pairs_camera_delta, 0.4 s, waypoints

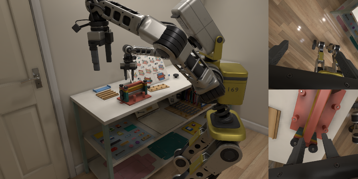R -35 -80 1379, 4 92 39, 96 7 -28, 39. L -119 -102 738, 5 92 38, 25 -38 89, 110. Base. Camera 622, -5 -92 -38

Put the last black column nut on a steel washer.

R: position x=+62 y=-42 z=+94 rotation rx=-1.2 ry=-24.1 rz=-10.3 | L: position x=+0 y=+0 z=+0 | base forward=+0 left=+0 turn_left=+0.0
